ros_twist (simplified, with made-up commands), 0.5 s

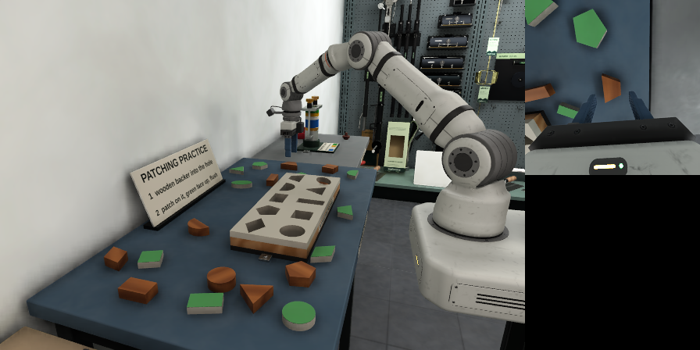R 570 -451 67, 0 -1 -100, -13 -99 1, 59. Base. Camera 294 863 420, 27 -91 -32, -96 -28 -1

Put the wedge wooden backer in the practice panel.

twist: {linear: {x: -0.001, y: 0.000, z: -0.069}, angular: {x: 0.00, y: 0.00, z: -0.03}}
gripper: {position: 0.055}
cmd_vel: {linear: {x: 0.000, y: 0.000}, angular: {z: 0.000}}
